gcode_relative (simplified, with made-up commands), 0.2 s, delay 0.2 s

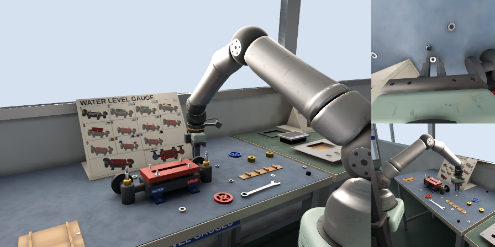R 402 -514 867, 0 0 -100, -33 94 0, 14. Camera 321 472 1262, 12 -96 -24, -99 -12 0

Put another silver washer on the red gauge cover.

G91 G1 X7.0 Y32.8 Z35.6 A-0.1 B-0.2 C-0.4 S9.0
